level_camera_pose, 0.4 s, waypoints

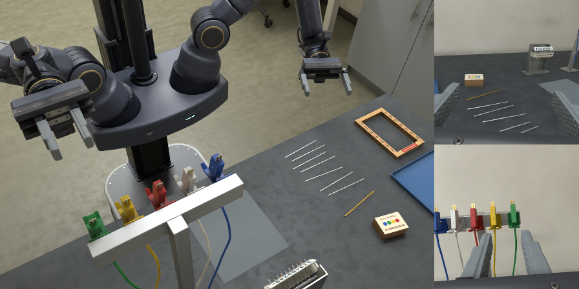R -205 416 370, 50 -9 -86, -86 0 -51, 34. L 318 759 878, 4 7 -100, -100 -1 -4, 110. Base. Camera 936, 0 75 66, 100 0 0
R449604342550491414414500449034 L580690470504507400400499496110 B500500500

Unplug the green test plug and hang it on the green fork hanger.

R448604349550496414414500449034 B501500500
